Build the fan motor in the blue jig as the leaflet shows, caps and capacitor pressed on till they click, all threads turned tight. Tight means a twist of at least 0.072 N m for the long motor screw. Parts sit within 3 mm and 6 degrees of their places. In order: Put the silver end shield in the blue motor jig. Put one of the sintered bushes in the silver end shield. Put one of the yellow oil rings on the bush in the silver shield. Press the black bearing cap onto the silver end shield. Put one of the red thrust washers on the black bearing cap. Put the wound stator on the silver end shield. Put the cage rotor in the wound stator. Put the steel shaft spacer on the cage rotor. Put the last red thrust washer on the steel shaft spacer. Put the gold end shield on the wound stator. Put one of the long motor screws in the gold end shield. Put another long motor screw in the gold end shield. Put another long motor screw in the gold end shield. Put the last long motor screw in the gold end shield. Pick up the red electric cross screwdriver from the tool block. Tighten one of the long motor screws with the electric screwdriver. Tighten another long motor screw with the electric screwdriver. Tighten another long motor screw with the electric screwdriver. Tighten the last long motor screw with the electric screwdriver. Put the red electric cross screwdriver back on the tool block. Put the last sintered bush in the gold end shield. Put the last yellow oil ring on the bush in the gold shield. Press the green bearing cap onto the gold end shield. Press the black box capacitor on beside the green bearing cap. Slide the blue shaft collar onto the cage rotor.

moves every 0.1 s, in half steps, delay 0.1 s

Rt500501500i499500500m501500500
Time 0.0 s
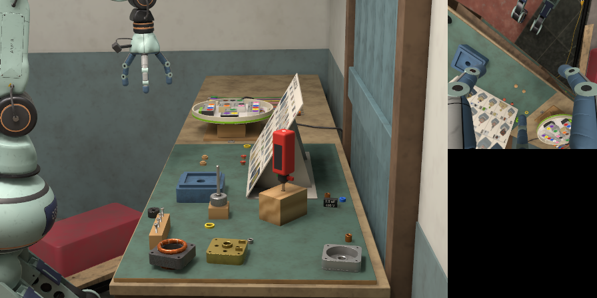C517 R442598749500600500492500600130t500427647i563536647m437536647e363517718

Rt500505500i496498500m504498500
hold
Rt500504500i496498500m504498500
Rt500503500i497498500m503498500
Rt500503500i497498500m503498500
Rt500503500i497498500m503498500
Rt500503500i497498500m503498500
Rt500503500i497498500m503498500
R500502500t500503500i497498500m503498500
Rt500503500i497498500m503498500e502490500
Rt500503500i497498500m503498500e504482502
Rt500503500i497498500m503498500e506474502
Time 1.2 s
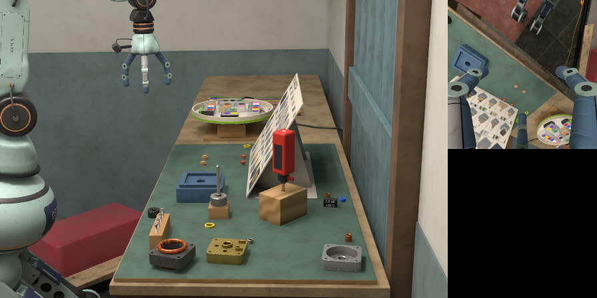C517 R442598749500600500492500600121t500431647i559534647m441534647e364515719

Rt500497500i497498500m503498500e508470503
R500502500i497498500m503498500e510464505
Ri497498500m503498500e512462505
Ri497498500m503498500e514460505
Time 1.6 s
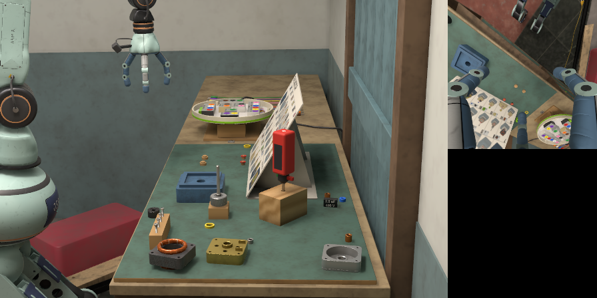C517 R442599749500600500492500600117t500429647i556532647m444532647e366508720

Ri497498500m503498500e515456507
Ri497498500m503498500e517456507
Ri497498500m504498500e517460507
R500500500i496498500e515464507
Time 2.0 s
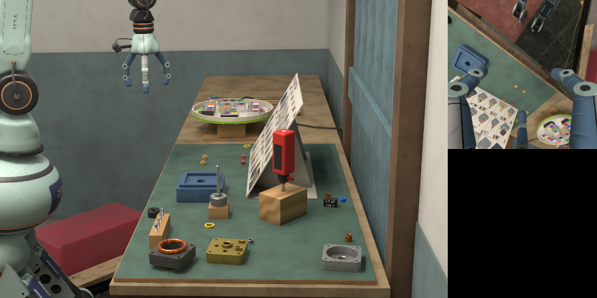C517 R442599749500600500491500600112t500428647i553530647m448530647e369499721

Rm504498500e514470505
R500498500i496498500m504498500e510478505
Ri496498500e506488502
Ri496498500m504498500
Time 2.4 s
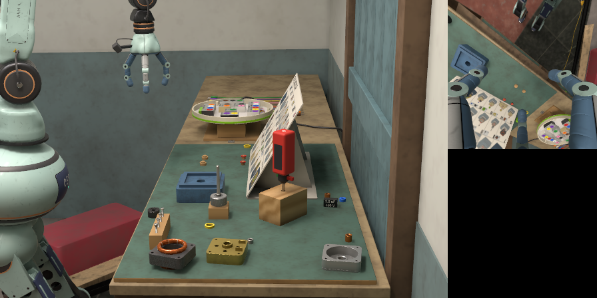C517 R443599749500600500491500600106t500428647i549528647m452528647e371493722

Ri496498500m504498500
Ri496498500m504498500
Ri496498500m504498500
Ri496498500m504498500
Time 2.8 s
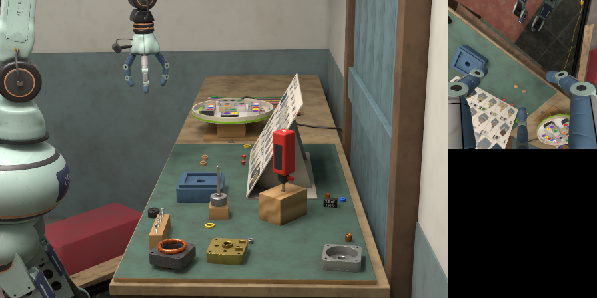C517 R442599749500600500492500600100t500428647i544525647m456526647e371494722

Ri496498500m504498500
Ri496497500m504497500
Ri496497500m504497500 B500497499
Ri496497500m504497500 B501493498
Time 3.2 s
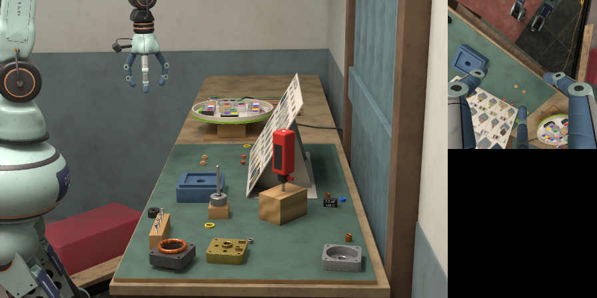C517 R442599749500600500492500600093t500428647i540523647m460523647e371494722

Ri495498500m505498500 B502489497
Ri495498500m505498500 B503485496
Ri495498500m505497500 B503481495
Ri495497500m505497500 B504477493
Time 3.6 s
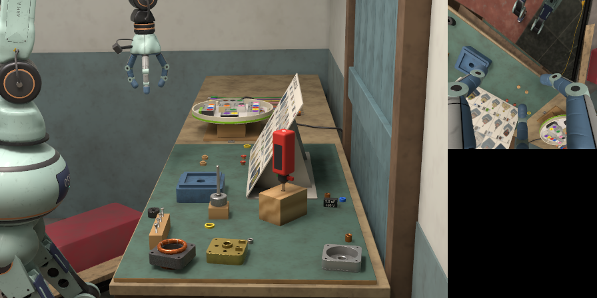C517 R444599743500600500493500600086t500428647i535520647m465520647e373494715

Ri495497500m505497500 B504474492
Ri495497500m505497500 B504471492
Ri495497500m505497500 B505468491
Ri495497500m505497500 B506466490
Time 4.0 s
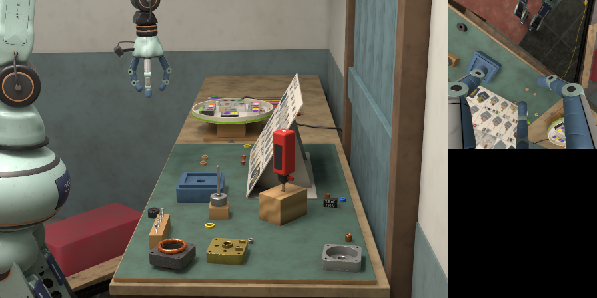C517 R447599730500600500495500600077t500428647i529517647m471517647e376494703

Ri495497500m505497500 B506464490
Ri495497500m505497500 B506463490
Ri495497500m505497500 B505463489
Ri495497500m505497500 B505462489
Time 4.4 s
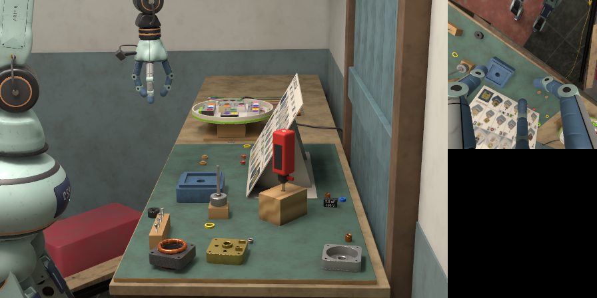C517 R451598711500600500498500600068t500428647i524514647m476514647e379494687

Ri495497500m505497500 B506462489
Ri495497500m505497500 B506463489
Ri495497500m505497500 B506464490
Ri495497500m505497500 B506465490
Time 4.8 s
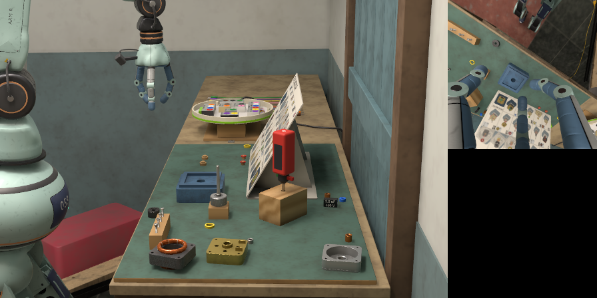C517 R454598692500600500501500600060t500428647i518511647m482510647e381494670

Ri495497500m505497500 B505467491
Ri495497499m505497499 B504469491
Ri495497499m506497499 B504472492
Rt500518500i491495495m509495495 B504476493
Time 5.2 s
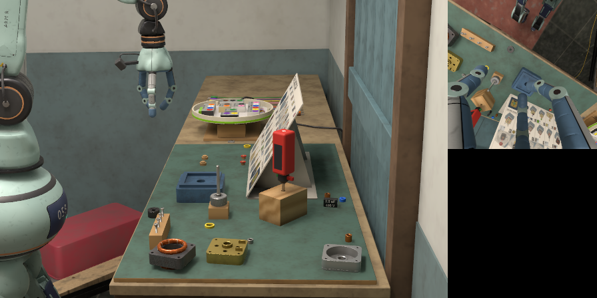C517 R457598675500600500504500600051t500428647i512507647m488507647e383494656

Rt500511500i499499500m501499500 B504479494
Rt500512499i499499501m501499501 B503483495
Rt500507499m499501502 B502487496
Rt500507500 B501491497
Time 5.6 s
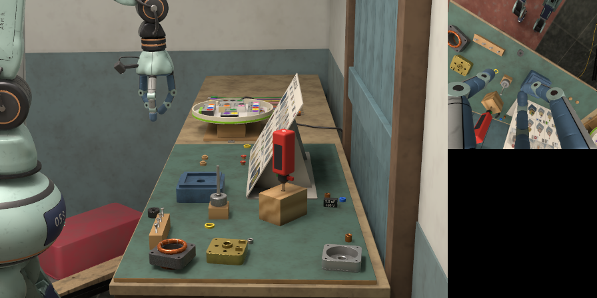C517 R458598665500600500506500600037t500442647i509505646m491505646e384494648

Rt500506500 B501495499
Rt500505500
Rt500505500
Rt500505500
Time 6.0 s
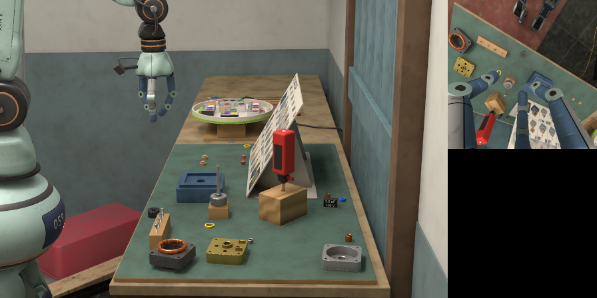C517 R458598663500600500506500600031t500449647i509505647m491505647e384494647

Rt500505500
Rt500505500
Rt500505500
Rt500505500
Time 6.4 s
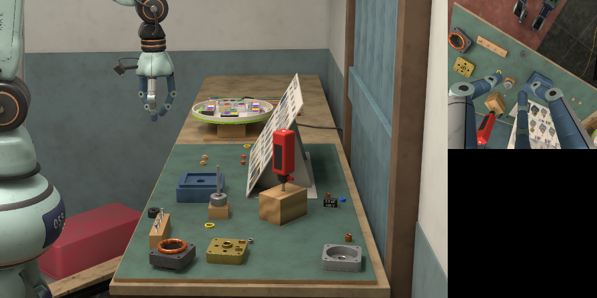C517 R458598663500600500506500600027t500455647i509505647m491505647e384494647

Rt500505500
Rt500505500
Rt500505500
Rt500505500
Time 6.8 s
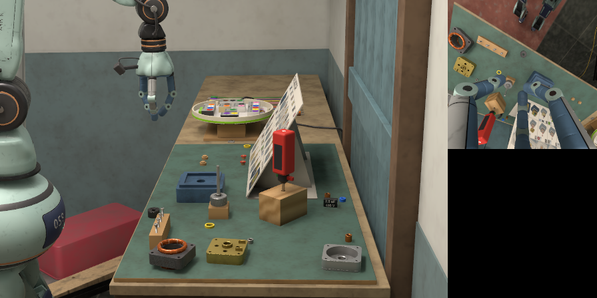C517 R458598663500600500506500600023t500461647i509505647m491505647e384494647

Rt500505500
Rt500505500
Rt500505500
Rt500505500
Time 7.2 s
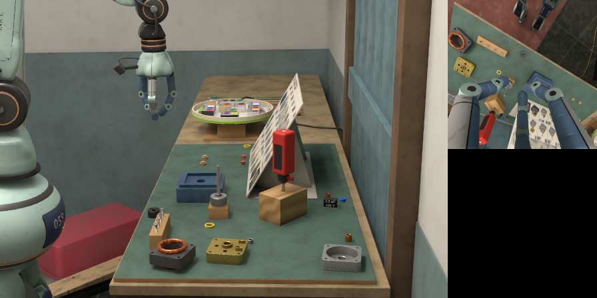C517 R458598663500600500506500600019t500467647i509505647m491505647e384494647

Rt500505500
Rt500505500
Rt500505500
Rt500505500
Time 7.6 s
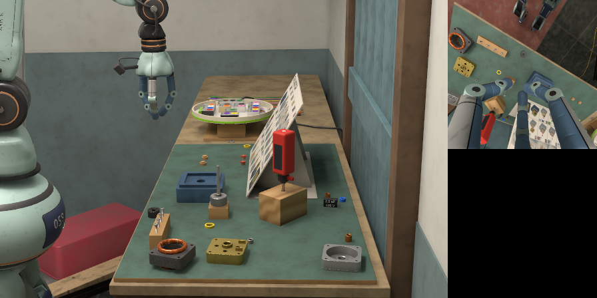C517 R458598663500600500506500600015t500473647i509505647m491505647e384494647

Rt500505500
Rt500506500
Rt500505500
Rt500505500
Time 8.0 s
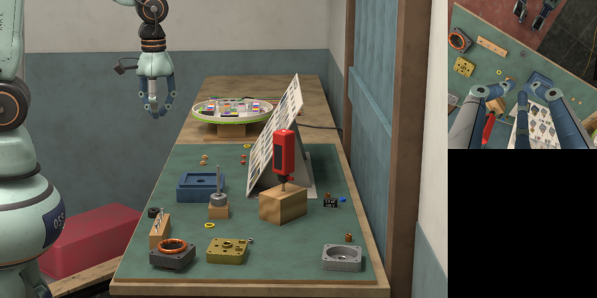C517 R458598663500600500506500600011t500480647i509505647m491505647e384494647

Rt500505500
Rt500505500
Rt500505500
R508504495t500507497i491495495m509495495
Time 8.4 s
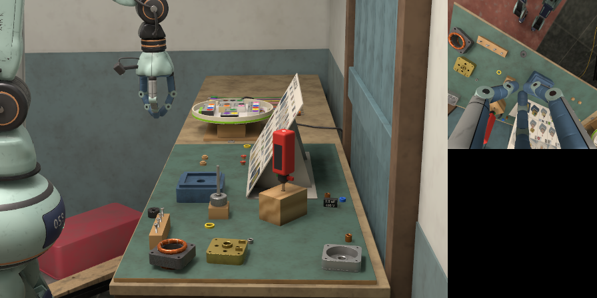C517 R458598663500600500506500600007t500486647i509505647m491505647e384494647

R521510486500498498500t500520488i475485480m525485480
R543522470498494496500t500502499i498499499m502499499
R566534455497492492500t500499502i503503502m497503502
R579542444497490492500i504503502m496503502
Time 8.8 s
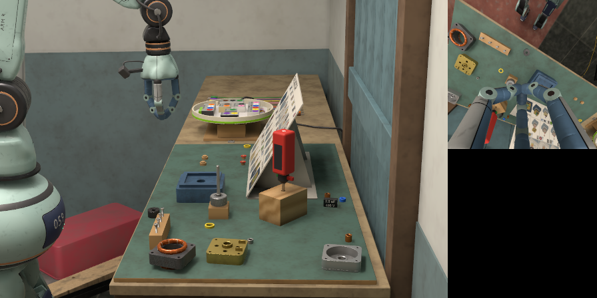C517 R465602658502600499503500600000t500491645i506502645m494503645e392495647

R583542441497490490500i502502501
R585542439495490490500m499501500
R585544439495490490500
R585544441495490490500
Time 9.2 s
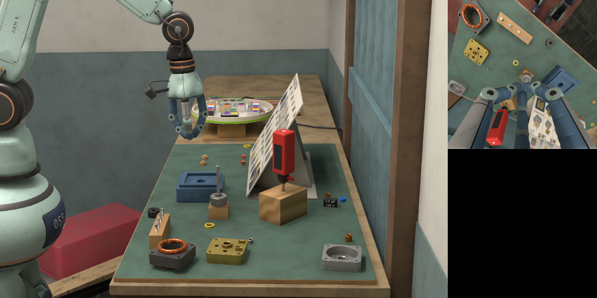C517 R483611646508600498496503600004t500490647i509505647m491505646e408501645

R587544441495488490500
R587544439495488490500
R585544439495490490500
R585544439495490490500
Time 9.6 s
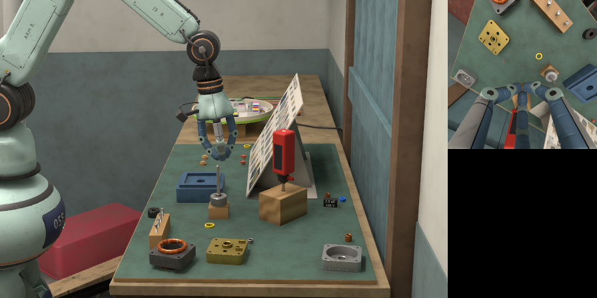C517 R502621633514599496488506599004t500490647i509505647m491505646e424510641

R587544439495490490500
R587542441495490490500
R587542441493490487500
R585544441493490489500
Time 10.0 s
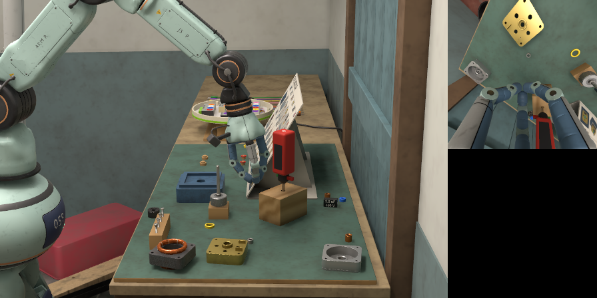C517 R521630620521598494481510598004t500490647i509505647m491505646e438522634

R585544441495490490500
R587544439495490490500
R585542439493490489500
R577538446493490489500
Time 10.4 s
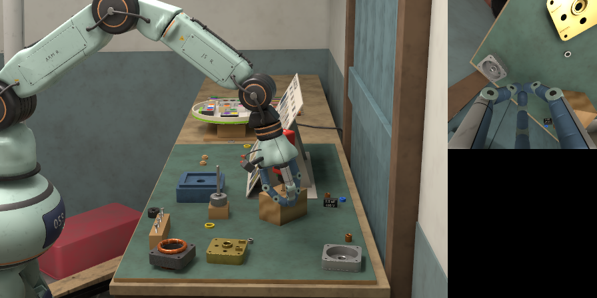C517 R540640607528596492475515596004t500490647i509505647m491505646e449540628

R566534455495492492500
R551524466497496494500
R532516479497496494500
R517508489
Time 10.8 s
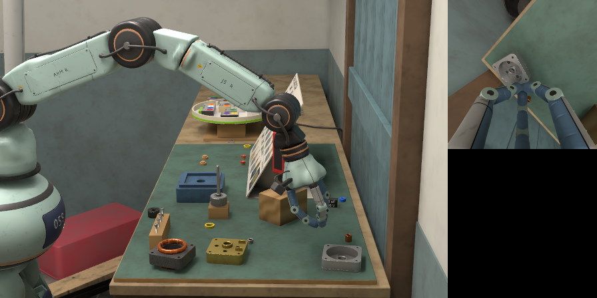C517 R552647598532594491471519594004t500490647i509505647m491505646e455553624

R506502497
hold
hold
hold
R506514497
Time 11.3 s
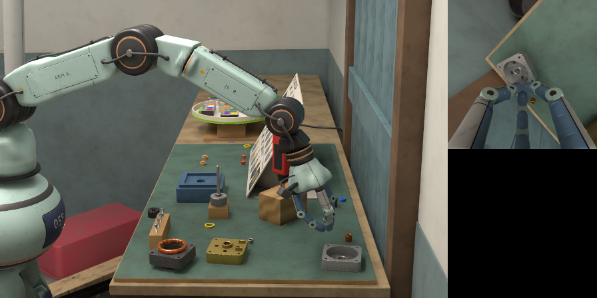C517 R554647597534594490470521593004t500490647i509505647m491505646e455554623

R515532491
R521550488
R523554486
R519546490
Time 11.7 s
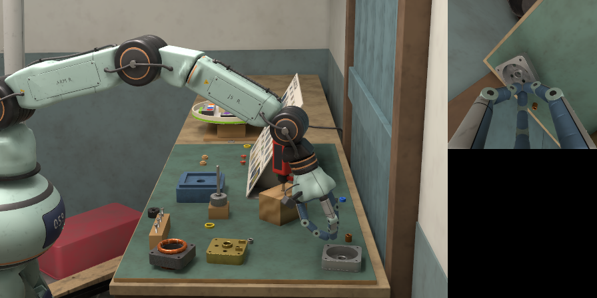C517 R557655595534594490470520593004t500490647i509505647m491505646e458566622

R512530495
hold
hold
hold
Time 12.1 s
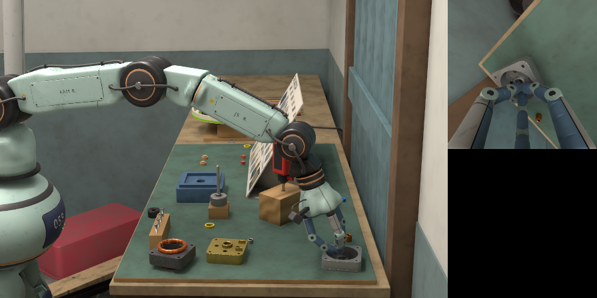C517 R559660594534594490470521593003t500490647i507503646m491505646e459571621

R492508505i503502502
R481510512i503503502
R466508521
R451508530i506505503
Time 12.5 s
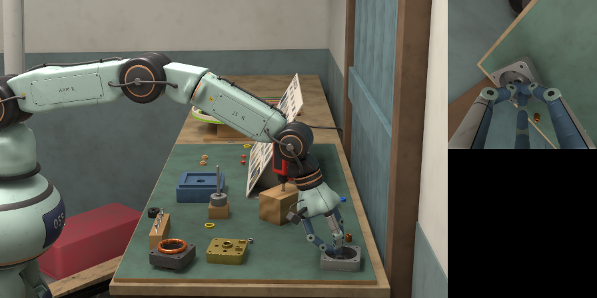C517 R557660595534593490470521593001t500489647i505501645m491505646e458564622

R445508533502502502500i507506504
R445508535i508507504m501500500
R445508535i509508505
R445508535i510509505
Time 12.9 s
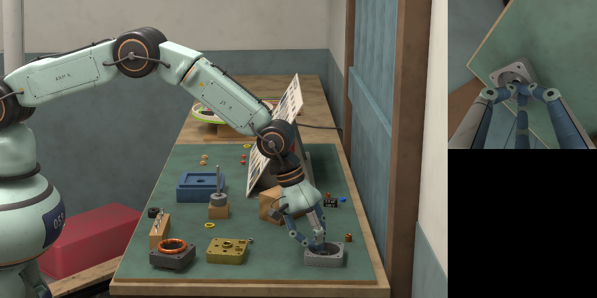C517 R547660602534593490471520593001t500489647i504501644m490506646e455551626

R445510533i512510506
R449510532i513511507
R460510527i514512507
R468508521i515513508
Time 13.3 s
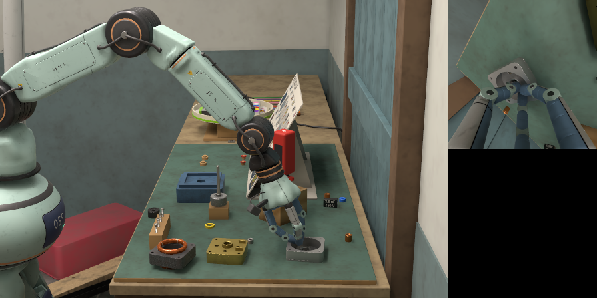C517 R536660608534593490471520593001t500489647i503501643m490506647e451543628

R479496514i516513508m501499500
R487482507i517514508
R494476503i515512506
R496476502500500500500i510507504
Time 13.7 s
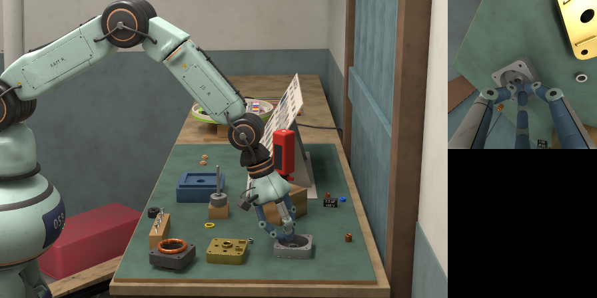C517 R533657610534594490471520593009t500490647i514510649m491505647e449538630

R498484502i503501501
Ri492493497
Ri489491495
Ri490492496
